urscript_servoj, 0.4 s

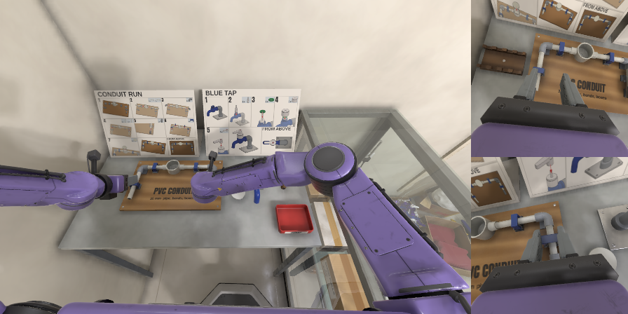R joints 90 -6 59 81 22 77 87, 551 103 53, 71 2 -71, 3 -100 0, 32. L joints 158 42 -20 129 -4 22 129, 475 397 118, 64 2 -77, 3 -100 0, 46. Torso joints 829. Base. Camera 127 2 678, 64 2 -77, 2 -100 0
servoj([1.5664, -0.1078, 1.0380, 1.4181, 0.3878, 1.3488, 1.5213]) # right
rq_move(168) # right
servoj([2.7512, 0.7339, -0.3435, 2.2476, -0.0730, 0.3927, 2.2490]) # left
rq_move(130) # left
set_torso([0.829])
set_base([0.000, 0.000, 0.0000])

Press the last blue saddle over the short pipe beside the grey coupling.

servoj([1.5193, -0.1229, 1.0229, 1.3683, 0.3751, 1.3208, 1.5298]) # right
rq_move(198) # right
